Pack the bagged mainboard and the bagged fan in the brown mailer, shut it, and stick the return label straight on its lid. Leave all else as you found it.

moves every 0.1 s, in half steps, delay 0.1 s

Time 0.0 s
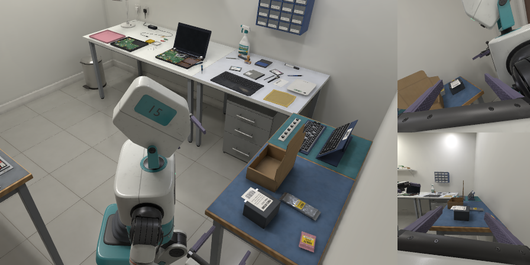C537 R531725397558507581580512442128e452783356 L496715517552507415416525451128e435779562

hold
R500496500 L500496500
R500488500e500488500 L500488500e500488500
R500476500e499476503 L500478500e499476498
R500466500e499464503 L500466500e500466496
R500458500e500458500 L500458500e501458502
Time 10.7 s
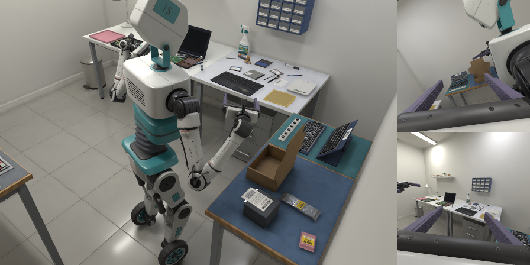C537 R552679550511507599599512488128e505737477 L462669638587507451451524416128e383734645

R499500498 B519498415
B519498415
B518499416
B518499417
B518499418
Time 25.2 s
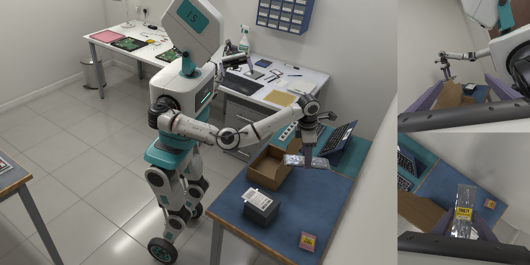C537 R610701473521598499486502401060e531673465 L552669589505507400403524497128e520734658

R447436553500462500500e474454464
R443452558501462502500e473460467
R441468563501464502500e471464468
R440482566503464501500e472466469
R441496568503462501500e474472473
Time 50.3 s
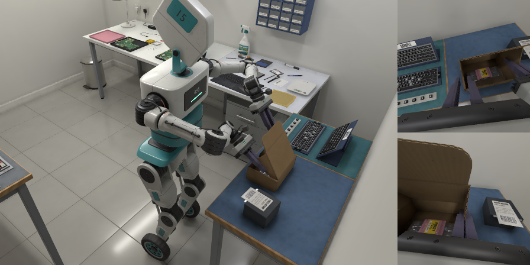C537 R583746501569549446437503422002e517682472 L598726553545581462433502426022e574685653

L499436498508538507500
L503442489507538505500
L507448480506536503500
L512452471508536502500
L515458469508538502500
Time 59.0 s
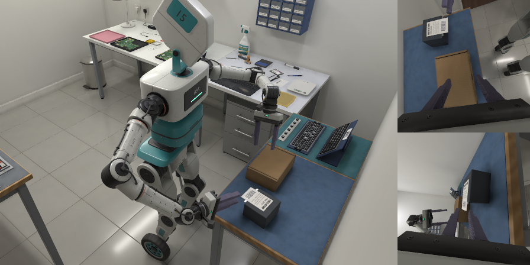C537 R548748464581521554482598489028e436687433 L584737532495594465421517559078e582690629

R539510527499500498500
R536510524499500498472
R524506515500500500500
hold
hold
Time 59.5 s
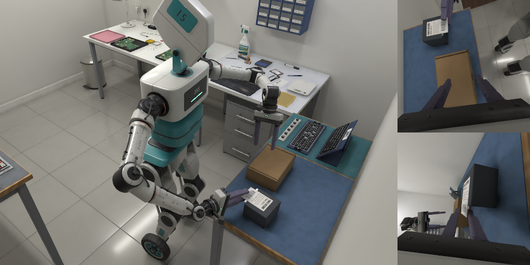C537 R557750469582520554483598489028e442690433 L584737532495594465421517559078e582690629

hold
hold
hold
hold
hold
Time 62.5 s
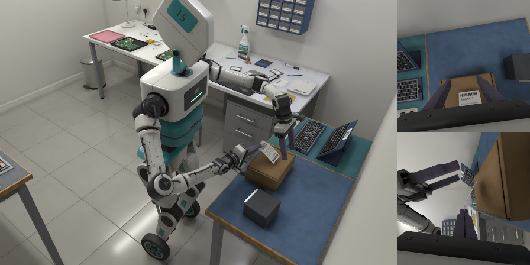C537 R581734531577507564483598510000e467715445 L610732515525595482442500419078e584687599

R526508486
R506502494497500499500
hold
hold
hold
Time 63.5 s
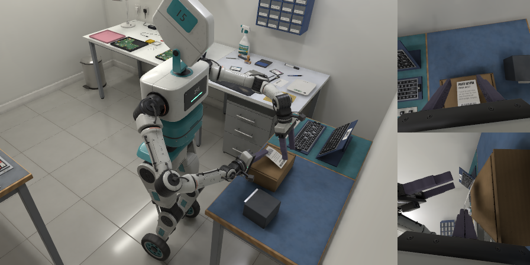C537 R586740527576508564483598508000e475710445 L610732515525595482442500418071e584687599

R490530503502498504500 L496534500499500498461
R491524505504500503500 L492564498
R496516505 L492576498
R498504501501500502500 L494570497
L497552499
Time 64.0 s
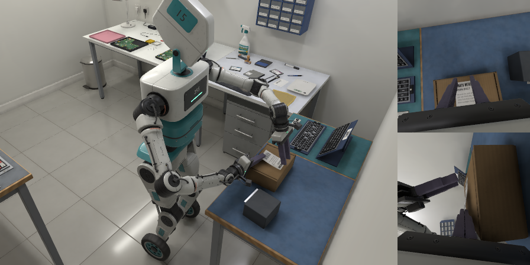C537 R584746528576508565480598510000e475712446 L608747514526595482442500418021e582694600

R500500500500500500510 L498532501
L500514500
hold
hold
R499500503498500501500
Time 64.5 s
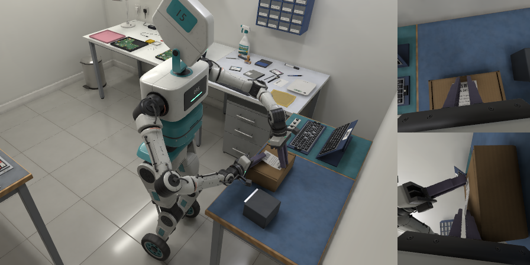C537 R584746528576508565481598510010e475712446 L608750514526595481442500419021e582695601

R493498513495500498500
R485494526488500495500
R479498536485500492500
R476504540482498492500
R478512539478498493500
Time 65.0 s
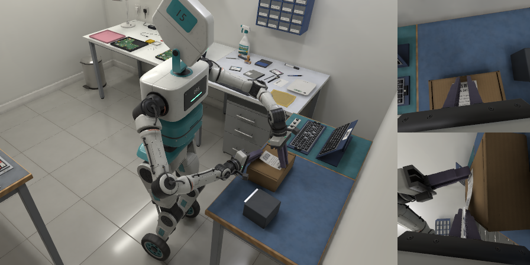C537 R580746535576512564485599499010e470719449 L608750514526595481442500419021e582695601

R483522532478500498500
R491534516481500508500
R499540503487500514500 L497512504
R504526498492500511500 L483512514
L466512525
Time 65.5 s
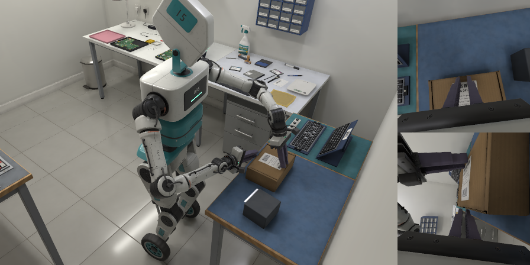C537 R578753539575525561480597484010e469723452 L608750514527595481442500419021e582695601

L454512534
L451512535
L451514535
L451514535
L449514536
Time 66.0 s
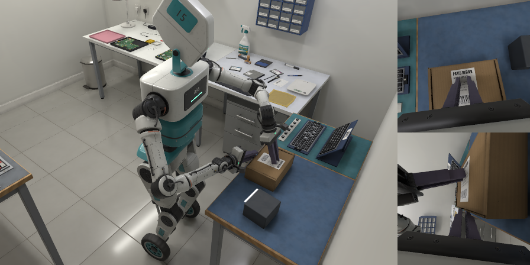C537 R577753539574526562479596484010e470722452 L596750523528594480442500419021e582698610

L451514535
L450514538e499502523
L451514535
L468512524
L483512514
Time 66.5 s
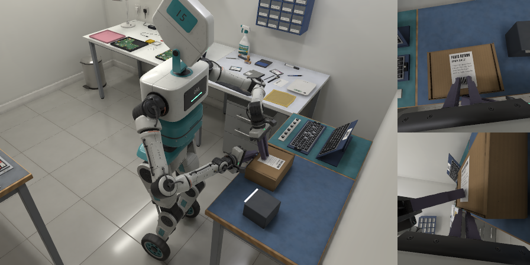C537 R577753540574526562479596484010e470722452 L587751530528594480442500419021e582699616

L492512506
hold
R501498497499500498540 L494506506505500504540
R487482498499500498540 L494482506504500503540
R470464498500500500540e465506494 L496452505501500502540
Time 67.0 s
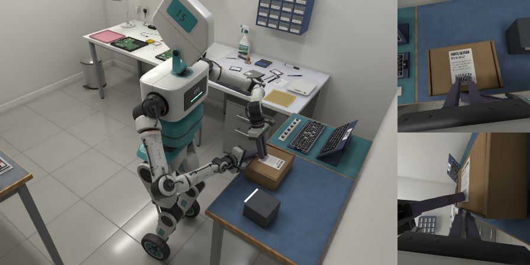C537 R577753539574526562480597483010e470722451 L585751531526595482442500418021e582699616

R454452491500500500540e452496483 L496422502500500500540
R449446477500500500540 L493414504501500502539
R447444469502500499540 L493412504e514442488
R448446471502500499530 L493414504e515428494
R455450474 L494422506e511428494
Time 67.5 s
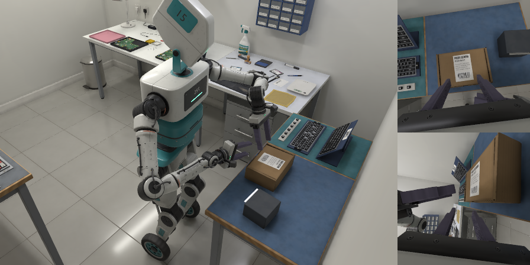C537 R564739534575526561480597484050e458718446 L584729531525595482442500418081e584689614

R462460480 L496436505e507432501
R480478488 L499464503500500500500e503456501
R494492497 Le500482500
L500500500
hold
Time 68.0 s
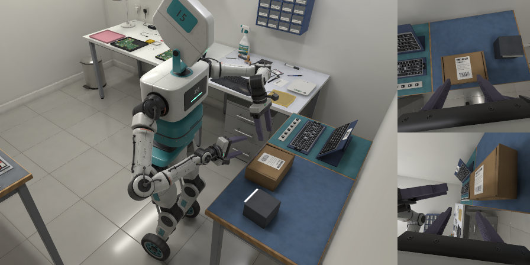C537 R558732530575526561480597484080e450711440 L583718532526595482442500418081e586675614

hold
hold
hold
hold
hold
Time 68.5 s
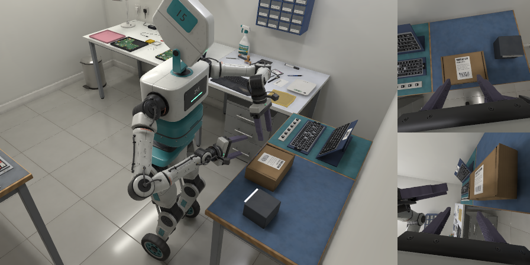C537 R558732530575526562480597484080e450711441 L583718532526595482442500419081e586675614

hold
hold
hold
hold
hold
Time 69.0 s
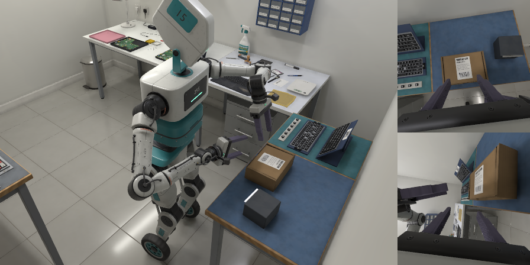C537 R558732530575526562480597484080e450711440 L583718532526595482442500419081e586675614

done
